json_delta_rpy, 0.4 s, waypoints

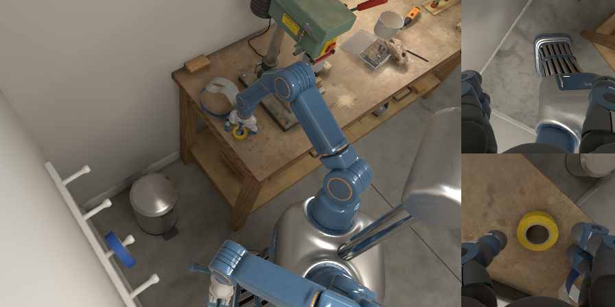R 355 -503 63, 0 0 -100, 99 -17 0, 68, tips 0 -46 116, 15 45 117, -15 45 118. L 357 169 389, 0 0 -100, 0 -100 0, 115, tips 0 72 116, 15 -71 117, -15 -71 117. Camera 422 357 1433, -3 -47 -88, -98 -15 11

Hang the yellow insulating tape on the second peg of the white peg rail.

{"right": {"position": {"x": -2.8, "y": -10.5, "z": -11.1}, "thumb": {"thumb_x": 0.0, "thumb_y": -1.1, "thumb_z": 0.0}, "index": {"index_x": 0.0, "index_y": 0.3, "index_z": 0.0}, "middle": {"middle_x": -0.3, "middle_y": 0.4, "middle_z": -0.4}}, "left": {"position": {"x": 0.0, "y": 0.0, "z": -0.1}}}
